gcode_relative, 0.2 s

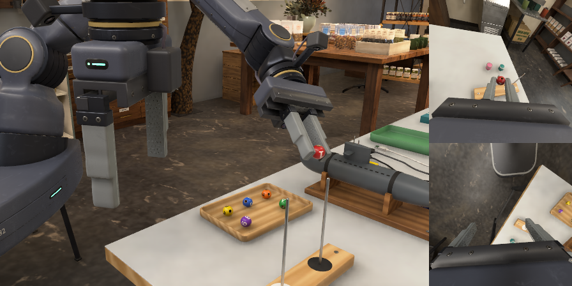R 443 -179 240, 0 0 -100, 0 100 0, 110. L 614 55 186, 40 -74 -55, -76 -60 25, 19. Camera 605 -528 396, -22 92 -33, 97 23 0

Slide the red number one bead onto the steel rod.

T2 G91 G1 X9.7 Y-15.0 Z0.3 A-2.4 B-1.2 C3.7 S15.4
